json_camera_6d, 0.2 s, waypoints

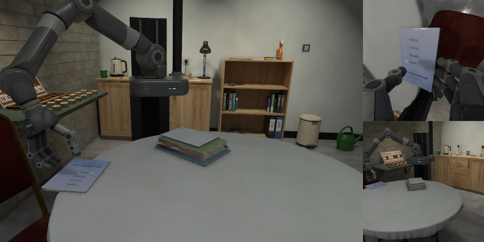R -411 121 854, 40 89 23, -91 37 18, 71, tips 0 -56 176, 30 41 178, 0 39 178, -30 40 178. Base. Camera 434, 2 -96 -29
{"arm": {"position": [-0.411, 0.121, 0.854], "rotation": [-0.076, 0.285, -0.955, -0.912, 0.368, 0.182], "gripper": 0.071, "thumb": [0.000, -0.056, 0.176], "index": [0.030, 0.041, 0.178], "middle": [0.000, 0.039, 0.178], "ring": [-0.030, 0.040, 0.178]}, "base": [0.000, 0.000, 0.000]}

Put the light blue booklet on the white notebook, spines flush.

{"arm": {"position": [-0.426, 0.130, 0.857], "rotation": [-0.082, 0.283, -0.956, -0.831, 0.510, 0.222], "gripper": 0.048, "thumb": [0.000, -0.038, 0.176], "index": [0.030, 0.031, 0.178], "middle": [0.000, 0.032, 0.178], "ring": [-0.030, 0.032, 0.178]}, "base": [0.000, 0.000, 0.000]}
